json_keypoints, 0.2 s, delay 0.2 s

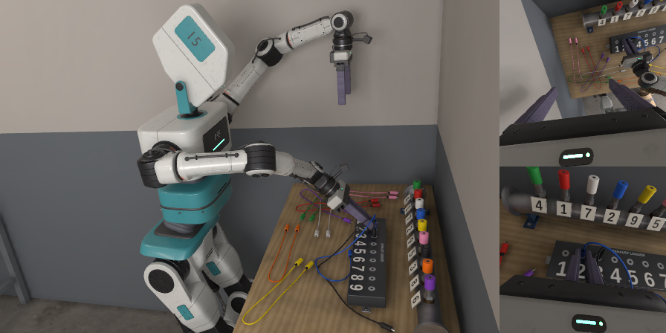R 629 51 858, 71 3 -70, 5 -100 0, 12. L 517 323 1216, 0 0 -100, 0 -100 0, 128. Base. Camera 746 -1303 1659, -33 86 -39, 94 31 -11
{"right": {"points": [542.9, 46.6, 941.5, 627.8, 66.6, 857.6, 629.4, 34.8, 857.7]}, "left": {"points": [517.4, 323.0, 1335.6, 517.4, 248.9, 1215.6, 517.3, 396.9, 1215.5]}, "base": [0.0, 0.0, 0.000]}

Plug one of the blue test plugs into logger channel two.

{"right": {"points": [542.8, 46.6, 940.4, 626.5, 74.2, 855.6, 628.8, 27.4, 855.7]}, "left": {"points": [517.2, 322.8, 1336.0, 517.2, 248.7, 1216.0, 517.2, 396.7, 1216.0]}, "base": [-0.1, 0.0, 0.000]}
